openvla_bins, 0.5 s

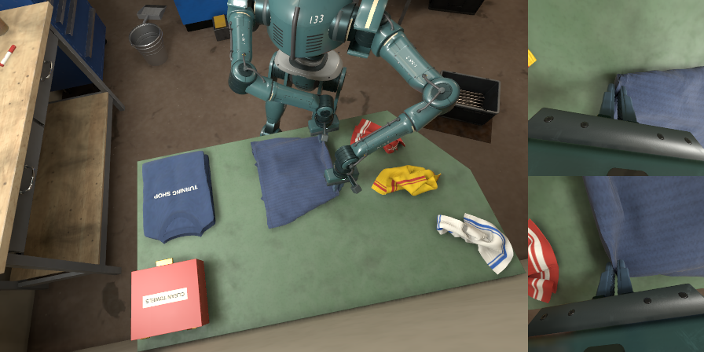R 245 -154 1131, 15 44 89, -97 22 6, 6. L 283 45 1045, 8 50 86, -98 19 -2, 7. Base. Camera 1843, -8 -38 -92

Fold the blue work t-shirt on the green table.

130 131 135 130 128 128 47 130 130 136 128 127 128 48 128 128 128
